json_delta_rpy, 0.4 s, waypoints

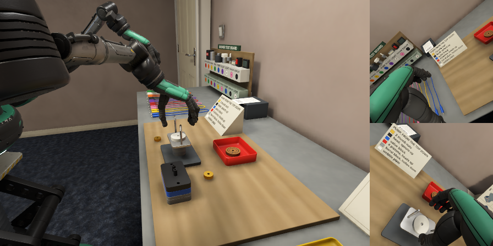R 568 29 933, 1 0 -100, 100 4 1, 63, tips 15 8 124, 21 86 125, 4 86 125, -12 85 122, -28 88 109. L 489 325 1067, 0 0 -100, -100 0 0, 96, tips 15 12 123, 21 -106 124, 4 -106 125, -12 -107 122, -28 -104 102. Camera 472 -537 1165, 19 90 -39, 98 -22 -3

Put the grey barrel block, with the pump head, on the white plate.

{"right": {"position": {"x": -0.2, "y": 0.0, "z": 16.4}, "rotation": {"roll": 0.0, "pitch": 0.1, "yaw": 0.0}, "grip": 0.65, "thumb": {"thumb_x": 0.1, "thumb_y": -0.5, "thumb_z": 0.0}, "index": {"index_x": 0.0, "index_y": -0.5, "index_z": 0.0}, "middle": {"middle_x": 0.0, "middle_y": -0.3, "middle_z": 0.0}, "ring": {"ring_x": 0.0, "ring_y": -0.3, "ring_z": -0.1}, "little": {"little_x": 0.1, "little_y": -0.8, "little_z": 0.0}}, "left": {"position": {"x": 0.3, "y": -0.1, "z": 0.1}}}
